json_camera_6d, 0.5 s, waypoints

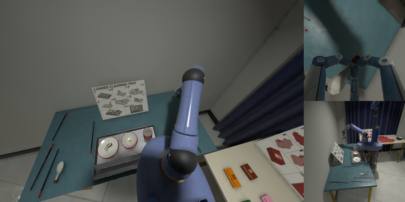R 242 -34 917, -36 60 72, -24 -80 55, 12, tips 0 -18 132, 11 6 132, -11 6 132. Base. Camera 1601, 0 -63 -78
{"arm": {"position": [0.242, -0.034, 0.917], "rotation": [-0.903, -0.024, -0.430, -0.241, -0.799, 0.551], "gripper": 0.012, "thumb": [0.000, -0.018, 0.132], "index": [0.011, 0.006, 0.132], "middle": [-0.011, 0.006, 0.132]}, "base": [0.000, 0.000, 0.000]}

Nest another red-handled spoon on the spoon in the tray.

{"arm": {"position": [0.395, 0.074, 0.824], "rotation": [-0.882, -0.047, -0.470, -0.275, -0.759, 0.591], "gripper": 0.008, "thumb": [0.000, -0.015, 0.131], "index": [0.010, 0.005, 0.131], "middle": [-0.009, 0.004, 0.131]}, "base": [0.000, 0.000, 0.000]}
